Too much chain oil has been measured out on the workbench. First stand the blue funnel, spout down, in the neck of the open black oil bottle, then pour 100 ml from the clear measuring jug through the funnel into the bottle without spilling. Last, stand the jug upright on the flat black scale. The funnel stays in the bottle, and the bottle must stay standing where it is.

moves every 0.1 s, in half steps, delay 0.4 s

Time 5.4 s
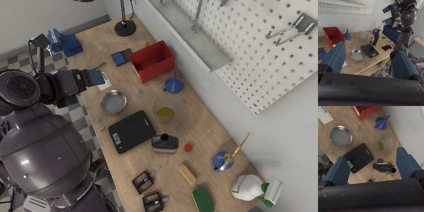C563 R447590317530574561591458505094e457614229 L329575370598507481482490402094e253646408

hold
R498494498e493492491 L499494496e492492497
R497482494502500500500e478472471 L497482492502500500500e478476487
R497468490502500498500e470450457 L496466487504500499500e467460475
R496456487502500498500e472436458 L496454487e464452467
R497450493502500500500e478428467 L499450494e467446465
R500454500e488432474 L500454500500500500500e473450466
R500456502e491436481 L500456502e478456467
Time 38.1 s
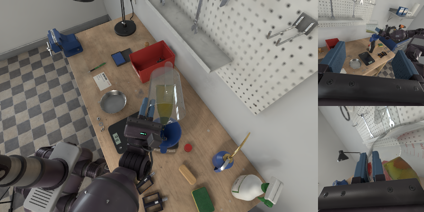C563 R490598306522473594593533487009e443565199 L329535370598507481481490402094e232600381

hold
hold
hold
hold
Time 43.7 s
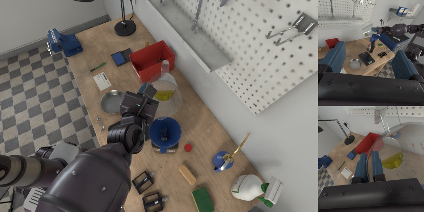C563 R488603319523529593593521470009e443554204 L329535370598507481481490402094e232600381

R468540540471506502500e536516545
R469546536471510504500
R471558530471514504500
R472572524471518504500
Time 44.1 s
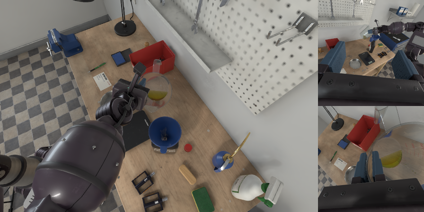C563 R481609329525552582592513464009e448552212 L329535370598507481481490402094e232600381

R473580520473522506500
R476586515473526506500
R475586507475528507500
R472582496479530507500
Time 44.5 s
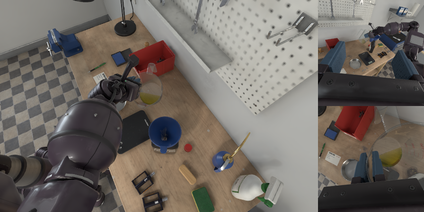C563 R474621336530570565588506453009e456557223 L329535370598507481481490402094e232600381

R470574486481534507500
R467566473483536508500
R464558467487536506500
R467558465491536505500
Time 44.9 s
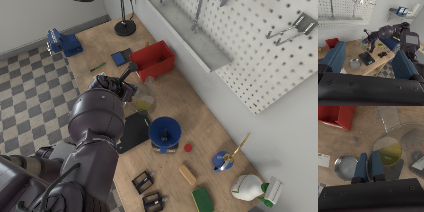C563 R468640338537582543577499436009e465567238 L329535370598507481481490402094e232600381

R471560466493532505500
R478560473495524505500
R484556482495516503500
R491544493e505520521
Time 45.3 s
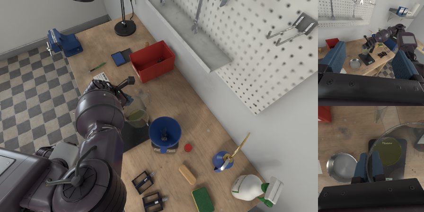C563 R461654332542588523557494418009e469575247 L329535370598507481481490402094e232600381

R496534497498502500500
R500520500
R498512498
hold
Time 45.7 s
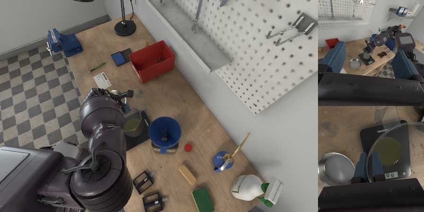C563 R457665327543590513543493410009e471583252 L329535370598507481481490402094e232600381

R500510498
hold
hold
hold
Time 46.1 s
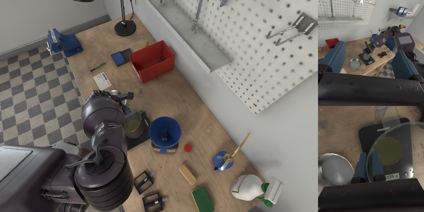C563 R457670327543589512543492410009e471585255 L329535370598507481481490402094e232600381

hold
hold
hold
hold
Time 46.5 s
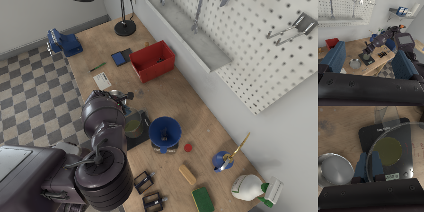C563 R457670327543589512543492410009e471585255 L329535370598507481481490402094e232600381

hold
hold
hold
hold
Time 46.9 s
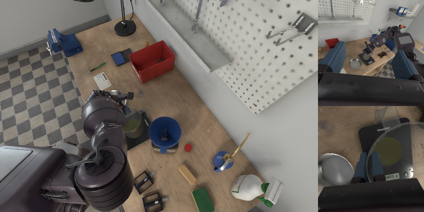C563 R457670327543589512543492410009e471585255 L329535370598507481481490402094e232600381

hold
hold
hold
hold
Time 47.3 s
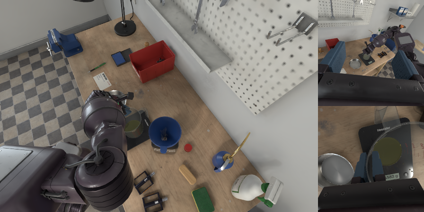C563 R457670327543589512543492410009e471585255 L329535370598507481481490402094e232600381

hold
hold
hold
hold
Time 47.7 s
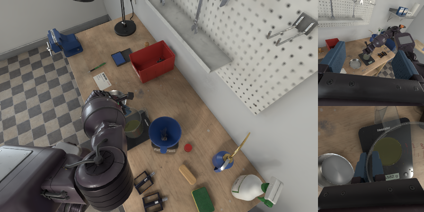C563 R457670327543589512543492410009e471585255 L329535370598507481481490402094e232600381

hold
R500510498500500502540
R500510498500500502540
R500510498500500500540
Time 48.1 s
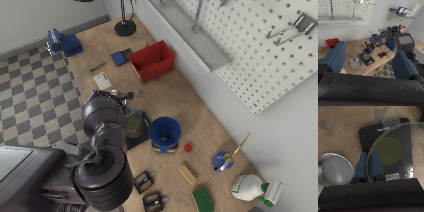C563 R457670327543589512543492410009e471585255 L329535370598507481481490402094e232600381

R500506500500500500540
R500500502500500500535
hold
hold
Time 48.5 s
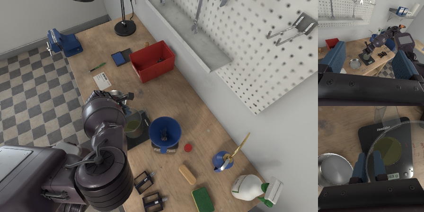C563 R457671326542590512543492410022e471585255 L329535370598507481481490402094e232600381

hold
R500498500
R496490497
R494480497
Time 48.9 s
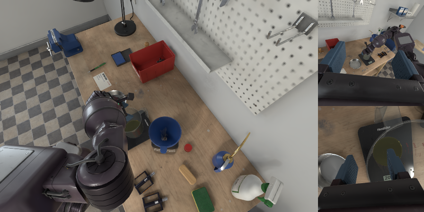C563 R457671327543590512543492410060e471585255 L329535370598507481481490402094e232600381

R490464497
R487448494
R487432490
R492422485
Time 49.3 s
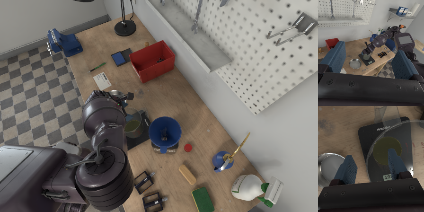C563 R457670326543590512543492410064e471585255 L329535370598507481481490402094e232600381

R499424480
R505432480
R508452485
R506470489
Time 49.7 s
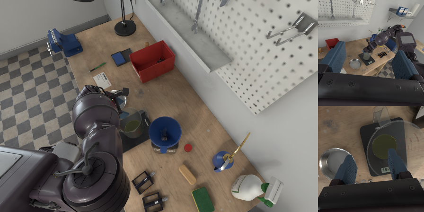C563 R454657325543590512543492410064e470579251 L329535370598507481481490402094e232600381

R503486494
hold
hold
hold
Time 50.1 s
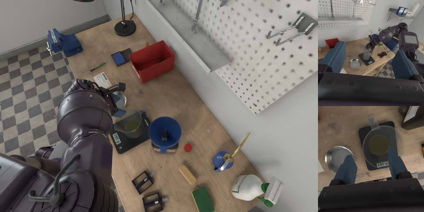C563 R455644321542590512543492410064e467570243 L329535370598507481481490402094e232600381

hold
hold
hold
hold
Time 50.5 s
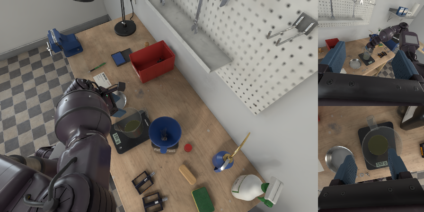C563 R455643321542590512543492410064e466569241 L329535370598507481481490402094e232600381

hold
hold
hold
hold
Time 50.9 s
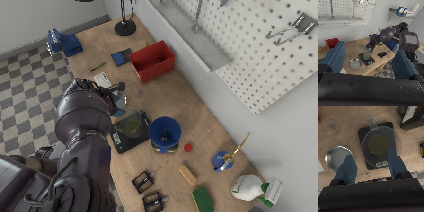C563 R455643321542590512543492410064e466569241 L329535370598507481481490402094e232600381

hold
hold
hold
hold
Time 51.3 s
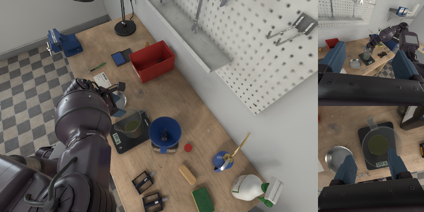C563 R455643321542590512543492410064e466569241 L329535370598507481481490402094e232600381

hold
hold
hold
hold
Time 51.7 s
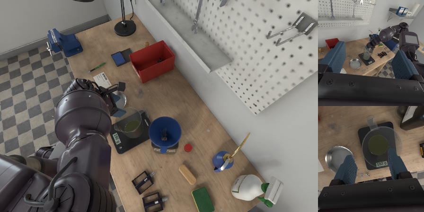C563 R455643321542590512543492410064e466569241 L329535370598507481481490402094e232600381

done
